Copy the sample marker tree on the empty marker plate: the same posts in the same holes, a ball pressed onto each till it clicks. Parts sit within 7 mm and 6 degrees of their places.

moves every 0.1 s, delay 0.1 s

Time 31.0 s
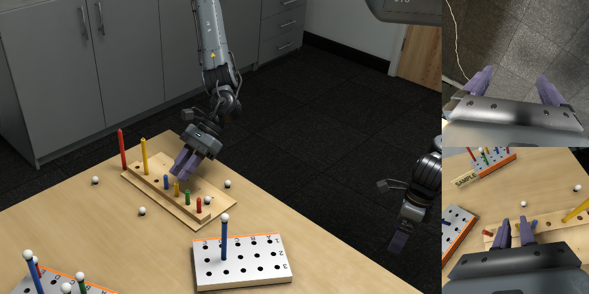C536 R475691477444564447431500572022e490590566 L616726458484599495545512589094e682657530

R494523496
R495525496
R496519497
R497510498
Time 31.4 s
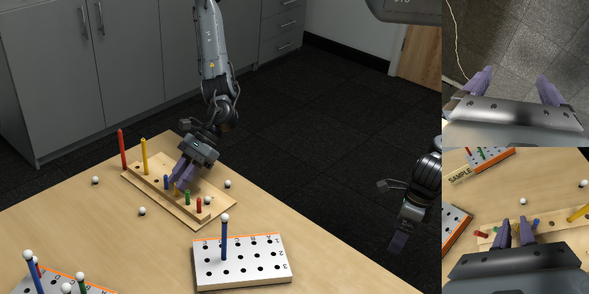C536 R473699476444564447431500572022e492598565 L616726458484599495545512589094e682657530

hold
R500500500
R500500500500500500478
hold
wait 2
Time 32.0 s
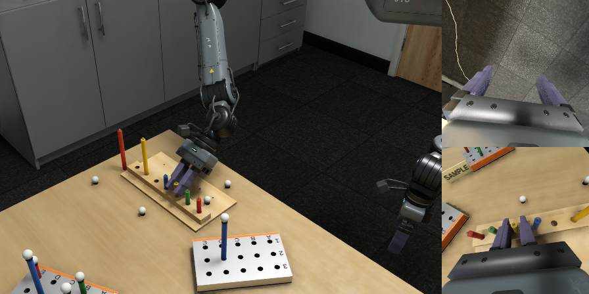C536 R472702475444564447431500572022e492601565 L616726458484599495545512589094e682657530

hold
hold
hold
hold
